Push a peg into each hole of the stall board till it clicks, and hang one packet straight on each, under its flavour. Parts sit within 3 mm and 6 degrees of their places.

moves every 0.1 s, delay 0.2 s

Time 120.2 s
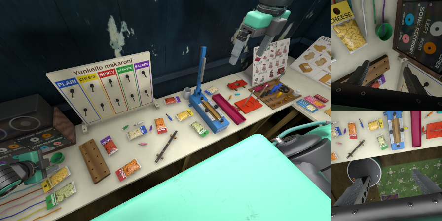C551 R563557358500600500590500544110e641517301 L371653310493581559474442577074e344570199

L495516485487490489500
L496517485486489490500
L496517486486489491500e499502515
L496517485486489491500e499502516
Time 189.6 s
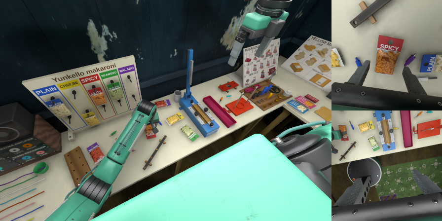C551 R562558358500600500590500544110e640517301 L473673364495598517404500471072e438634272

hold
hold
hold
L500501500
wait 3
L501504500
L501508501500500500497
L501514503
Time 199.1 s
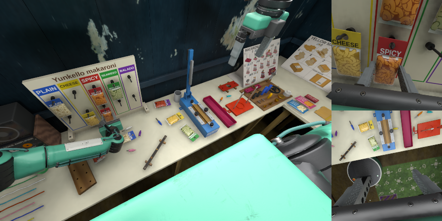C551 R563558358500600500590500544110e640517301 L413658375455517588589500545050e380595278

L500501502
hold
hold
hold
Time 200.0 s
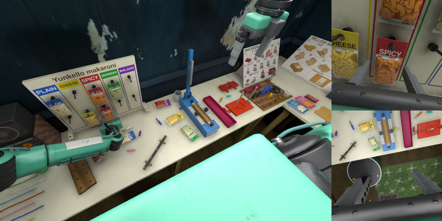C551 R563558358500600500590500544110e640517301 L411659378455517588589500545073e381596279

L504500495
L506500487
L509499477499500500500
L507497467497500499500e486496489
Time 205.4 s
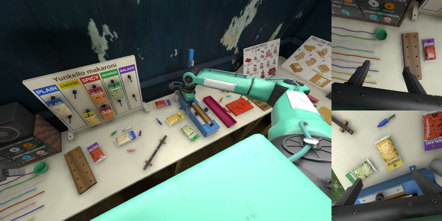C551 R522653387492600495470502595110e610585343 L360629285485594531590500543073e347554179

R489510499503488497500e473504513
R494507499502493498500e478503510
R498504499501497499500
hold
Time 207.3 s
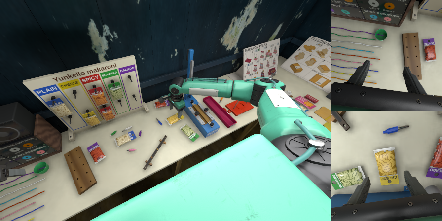C551 R513666387500600500445501584074e598589348 L361629285485594531590500543073e347554180

R501511498
hold
hold
hold
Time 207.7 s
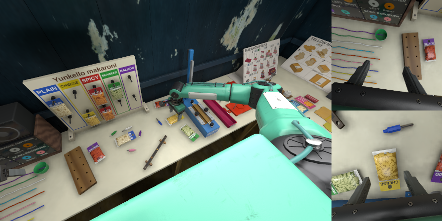C551 R513673386500600500444500583074e598591348 L361629285485594531590500543073e347554180

R501504500500501500500
R501509500500501500497
R500515499500501500500
R500518499500502500497
R500519499
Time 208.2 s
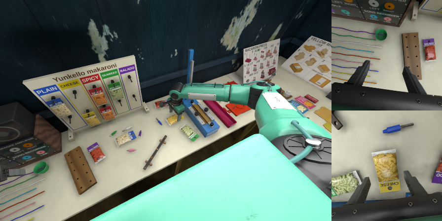C551 R513675386500600500445500584071e597592348 L361629285485594531590500543073e347554180

R501517500500500500497
R501512500
R502508500501500500497
hold
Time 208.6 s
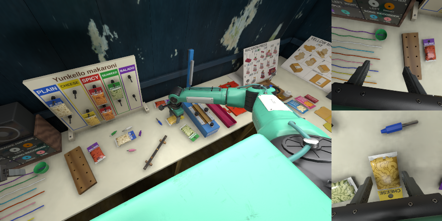C551 R513682386500600500446500584065e595596347 L361629285485594531590500543073e348554180

hold
hold
R501500499500500500497
R501501499500500500496
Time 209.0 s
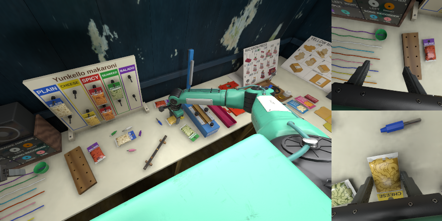C551 R513684386500600501446500584062e594597347 L361629285485594531590500543073e347554180

hold
R501501500500500500497
hold
hold
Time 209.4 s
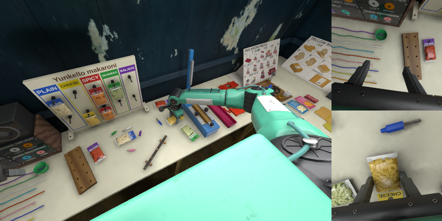C551 R513684386500600501446500584058e594597347 L361629285485594531590500543073e348554180

R501501499500500501497
hold
R502501499
R502501500500500500497
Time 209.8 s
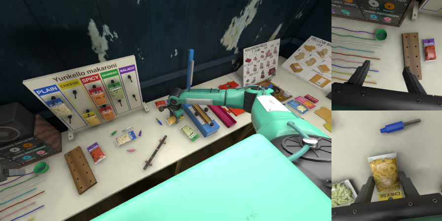C551 R513684386500600501446500584054e594597347 L361629285485594531590500543073e348554180

hold
R501499500
R501496499
R501489499
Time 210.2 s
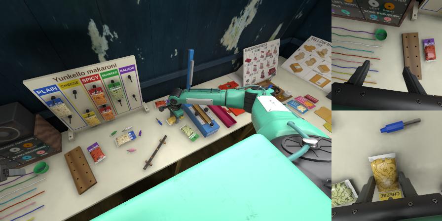C551 R513684386500600500446500584050e594597347 L361629285485594531590500543073e347554180

R500482499
R496477498502498501500
R490475496504496502500e492492508
R482474493507493503500
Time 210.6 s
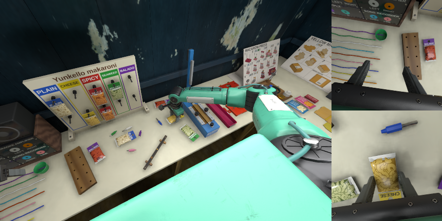C551 R513679386500600501446500584050e595595347 L361629285485594531590500543073e347554179

R474475491509490504500
R469478488512488504500
R467480488513487504500
R466481487514487504500
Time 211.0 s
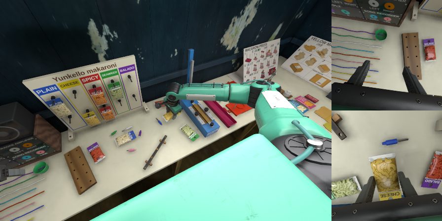C551 R505668384495599510438490578050e596591349 L361629285485594531590500543073e348554179

R466482488514487504500
R466484488514487503500
R466484488515488503500
R466485488515488502500
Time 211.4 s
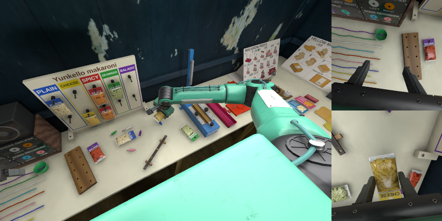C551 R490660379487595528426472561050e592591351 L361629285485594531590500543073e348554180

R467486488515488501500
R467487488516488501500e462503509
R467488489516489500500e461503508
R467487489517489500500
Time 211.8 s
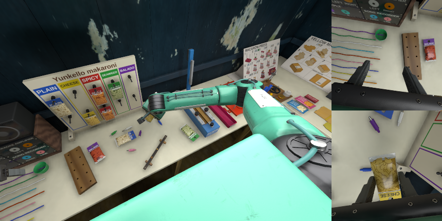C551 R477654375479588542419460543050e583593353 L361629285485594531590500543073e348554180

R467488489517490499500
R468488489517490499500
R467488489517490498500
R467488490517491498500
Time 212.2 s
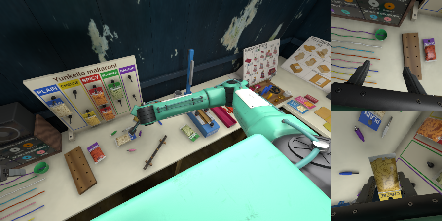C551 R461648369470574560413453516050e571594355 L361629285485594531590500543073e348554180

R467488490517492498500
R467488490518492497500
R467487490518493496500e450497498
R466487490518494496500e449495497
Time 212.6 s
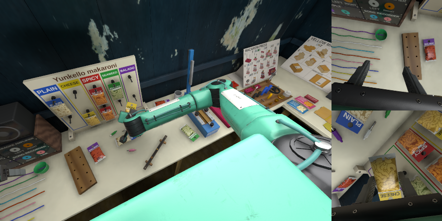C551 R447643365463559572411454492050e556596356 L361629285485594531590500543073e348554180

R466487490518494496500
R465486491518494496500
R466486492518495496500
R465485492518496496500
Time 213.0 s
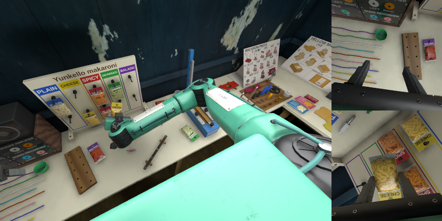C551 R432637361459541581411465473050e539593355 L361629285485594531590500543073e348554180

R464484492519496495500
R464483493519497495500
R464483494518498495500
R467484497516498495500e455491480
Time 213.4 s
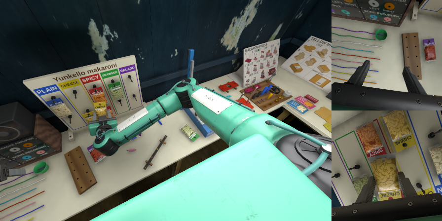C551 R416631358456521587411480459050e522591352 L361629285485594531590500543073e348554180

R472486500513499496500e463491482
R480489502509499497500
R488495503505500499500
R495498503502500500500
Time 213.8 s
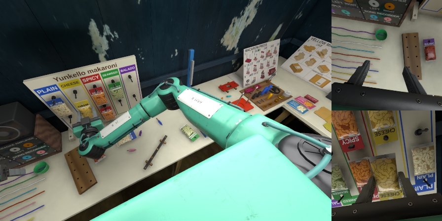C551 R402624358455503589411497455050e507586346 L361629285485594531590500543073e348554180

hold
hold
hold
R500500502
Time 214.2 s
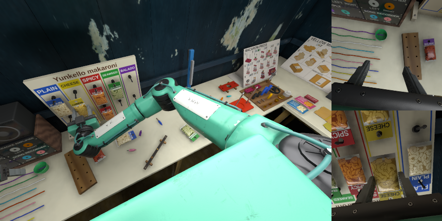C551 R398623359455500589411500455050e504586344 L361629285485594531590500543073e348554180

R499500505
R497499508
R496499511500499500500
R496500512
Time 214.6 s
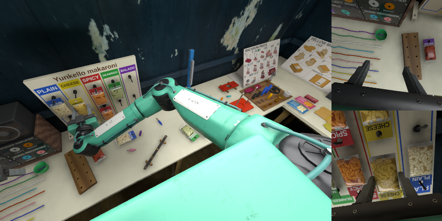C551 R397623360454500589411500454050e504585344 L361629285485594531590500543073e348554180

R497500511
R496501510
R496501509
R498502507
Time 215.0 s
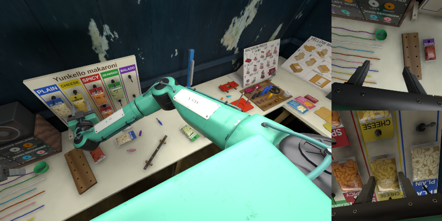C551 R395623365454500589411500454050e504585345 L361629285485594531590500543073e348554180

R499501504
hold
R501500500
hold
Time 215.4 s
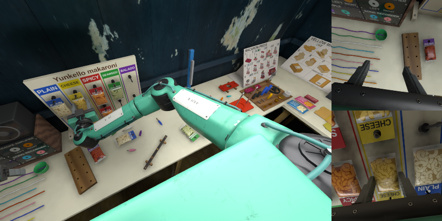C551 R393623368454500589411500454050e503585344 L361629285485594531590500543073e348554180

hold
R502500499500500500522
hold
hold
hold
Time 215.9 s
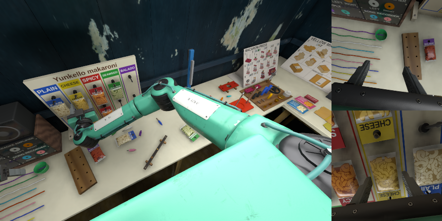C551 R393623368454500589411500454066e503585344 L361629285485594531590500543073e348554180

R502500499
R504500496
R506500492
R509501484
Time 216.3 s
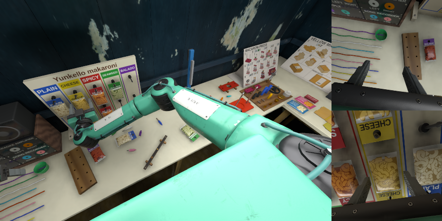C551 R393623368454500589411500454072e503585344 L361629285485594531590500543073e348554180

R512503477499500499500e492504493
R514507472496500497500
R514510472493500495500
R511515476489500492500
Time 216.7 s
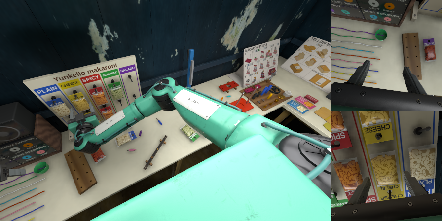C551 R397624361454502589411500454072e504586344 L361629285485594531590500543073e348554180

R508518481487500490503
R506520484486500489500 L502500500
R505520485485500489500
R504519486484499489500
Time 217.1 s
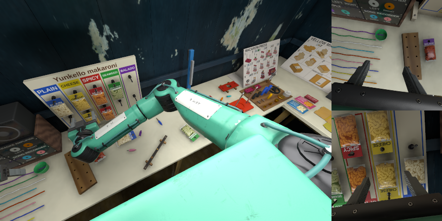C551 R400631352455522587412504453075e505587345 L361629285485594531590500543073e348554180

R503519487485499489500
R503520489485499489500
R503520489485498489500
R504519489484498489500
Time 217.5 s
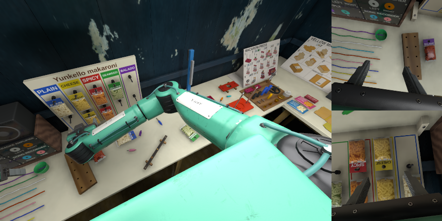C551 R401639346459547579413507451075e506589344 L361629285485594531590500543073e348554180

R503518489484498490500
R503518489485498490500e489502492
R503519489485498490500
R503519489484498490500
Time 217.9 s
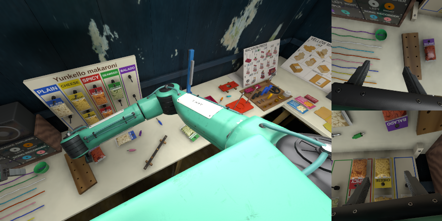C551 R402646342466569564416509446075e507591344 L361629285485594531590500543073e348554180

R503519489484497490500
R503519489484497490500
R503520489484497490500
R503521489484497490500
